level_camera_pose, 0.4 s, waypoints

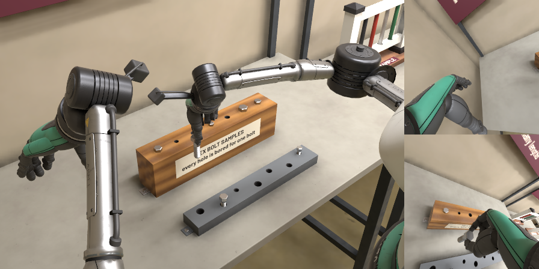R -22 641 856, 1 100 -1, -15 1 99, 8, tips 15 31 124, 16 65 125, 6 44 65, -9 41 58, -21 40 53. L -213 482 539, 0 100 0, 88 0 -48, 96, tips 15 12 123, 21 -106 124, 4 -106 125, -13 -107 122, -28 -104 102. Base. Camera 837, -1 60 80, 100 1 0
R494660464501600499485501599008t500500500i500500500m500500500r500500500l500500500 L447621385500600500588500452096t500500500i500500500m500500500r500500500l500500500 B500500500

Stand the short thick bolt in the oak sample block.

R493660489501600500484500599000t501511497i501490497m500500498r499501499 B500499500
